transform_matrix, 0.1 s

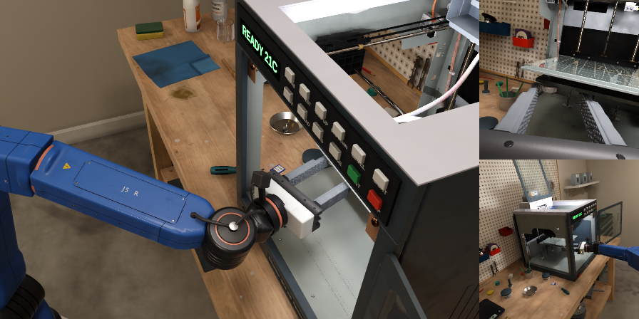R 593 -800 1074, 87 -49 0, -49 -87 1, 62. Camera -97 -881 1720, 67 29 -68, 39 -92 0
matrix: 0.006 -0.491 0.871 0.593 0.009 -0.871 -0.491 -0.800 1.000 0.011 -0.001 1.074; gripper: 0.062

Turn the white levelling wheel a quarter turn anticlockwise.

matrix: -0.001 -0.499 0.867 0.593 0.004 -0.867 -0.499 -0.797 1.000 0.003 0.003 1.075; gripper: 0.080
